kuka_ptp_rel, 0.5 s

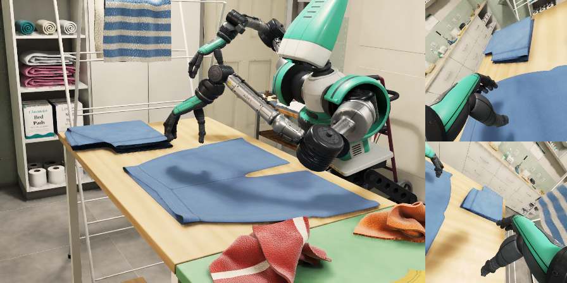R joints 21 122 35 125 110 -72 51, 458 -217 216, 0 0 -100, 100 0 0, 96, tips 15 -12 123, 21 106 124, 4 106 125, -13 107 122, -28 104 102. L joints 91 43 -49 100 72 -84 14, 610 133 89, -1 0 -100, -83 56 1, 72, tips 15 -4 125, 21 -91 126, 4 -93 126, -12 -92 122, -28 -94 108. Torso joints 103. Base. Camera 893 1429 478, -26 -92 -29, -97 26 3

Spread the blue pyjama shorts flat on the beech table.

L: PTP_REL {A1 4.62, A2 -13.52, A3 -0.48, A4 -30.78, A5 6.25, A6 2.94, A7 -32.69}
L: GRIP(61.4)
L: SET_thumb({thumb_x 0.0, thumb_y -8.4, thumb_z -0.2})
L: SET_index({index_x 0.0, index_y 6.1, index_z 0.2})
L: SET_middle({middle_x 0.1, middle_y 8.6, middle_z 0.0})
L: SET_ring({ring_x 0.1, ring_y 7.3, ring_z 0.0})
L: SET_little({little_x -0.3, little_y 7.0, little_z 1.9})
